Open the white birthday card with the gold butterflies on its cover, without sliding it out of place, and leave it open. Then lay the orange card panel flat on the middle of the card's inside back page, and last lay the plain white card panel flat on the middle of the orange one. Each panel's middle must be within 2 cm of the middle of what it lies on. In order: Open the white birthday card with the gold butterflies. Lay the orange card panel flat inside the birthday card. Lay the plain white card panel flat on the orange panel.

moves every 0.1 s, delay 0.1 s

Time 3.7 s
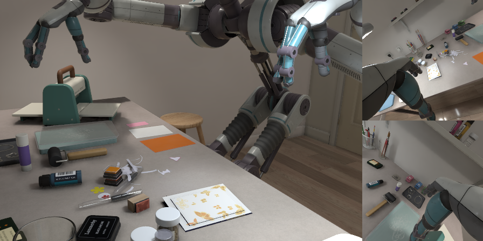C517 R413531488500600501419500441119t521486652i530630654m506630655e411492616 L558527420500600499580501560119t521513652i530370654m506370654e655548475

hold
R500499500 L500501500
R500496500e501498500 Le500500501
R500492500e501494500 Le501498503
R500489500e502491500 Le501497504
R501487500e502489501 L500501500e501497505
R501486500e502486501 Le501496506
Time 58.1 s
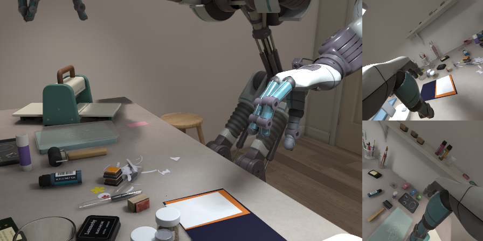C517 R413501488500600501420500441119t521486652i530630654m506630655e416463617 L542555403466589470567545559105t521505653i530380654m506379654e662453475

hold
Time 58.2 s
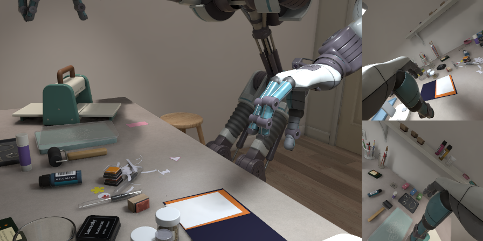C517 R413501488500600501420500441119t521486652i530630654m506630655e416463617 L542555403466589470567545559105t521505653i530380654m506379654e662453475

done
